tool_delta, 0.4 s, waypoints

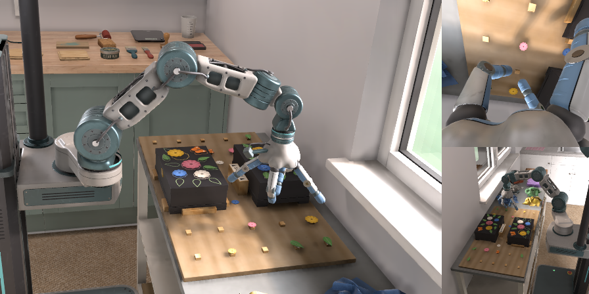R 196 707 1270, -1 100 0, 33 1 94, 24, tips 0 -22 158, 124 0 138, 0 21 157, -124 0 138. Base. Camera 837, 3 42 91, 100 -7 0

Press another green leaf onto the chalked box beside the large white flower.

R419450541500499532500t500500500i500500500m500500500r500500500 B500500500
